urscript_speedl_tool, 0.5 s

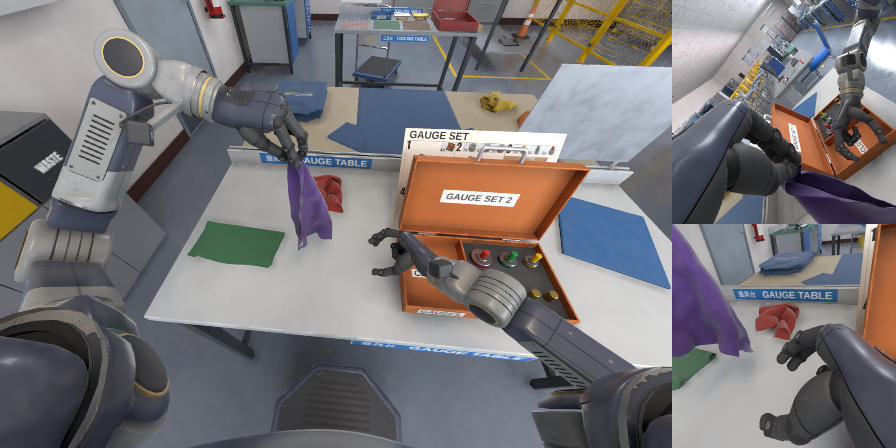R 94 475 275, -73 67 14, 4 -16 99, 57, tips 15 11 124, 24 83 125, 7 82 125, -10 40 66, -22 39 60. L -72 253 340, 47 88 8, -87 45 19, 0, tips 14 -42 124, 24 -48 125, 5 -50 124, -10 -43 56, -22 -42 51. Base. Head 5 52. Camera 607, 0 79 61, 100 0 0

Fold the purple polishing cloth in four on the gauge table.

speedl(in_tool([0.000, 0.000, 0.000, 0.00, 0.00, 0.00]), a=5) # right
rq_move(105) # right
set_thumb([0.000, 0.000, 0.000]) # right
set_index([0.000, 0.000, 0.000]) # right
set_middle([0.000, 0.000, 0.000]) # right
set_ring([0.000, 0.000, 0.000]) # right
set_little([0.000, 0.000, 0.000]) # right
speedl(in_tool([0.000, 0.008, -0.007, -0.05, -0.16, -0.39]), a=5) # left
rq_move(255) # left
set_thumb([0.000, 0.000, 0.000]) # left
set_index([0.000, 0.000, 0.000]) # left
set_middle([0.000, 0.000, 0.000]) # left
set_ring([0.000, 0.000, 0.000]) # left
set_little([0.000, 0.000, 0.000]) # left
set_base([0.000, 0.000, 0.000])
set_head([0.00, 0.00])
